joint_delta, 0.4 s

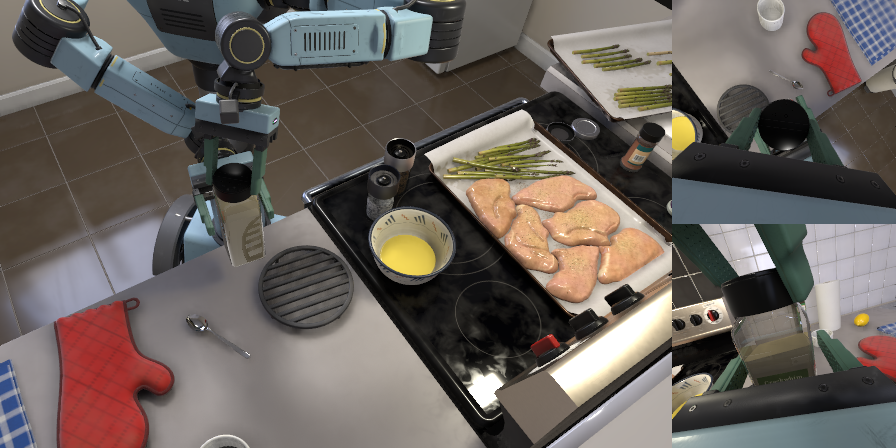R joints 97 -17 -125 85 -6 -67 -51, 493 244 192, 82 57 0, 57 -82 0, 88. L joints 111 54 -96 115 -97 82 -121, 478 236 266, 44 -1 -90, -4 -100 -1, 62. Torso joints 360. Camera 989 489 890, -60 -10 -79, -23 97 4

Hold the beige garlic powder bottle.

R500500500500500500501460 L501500501501500501500490
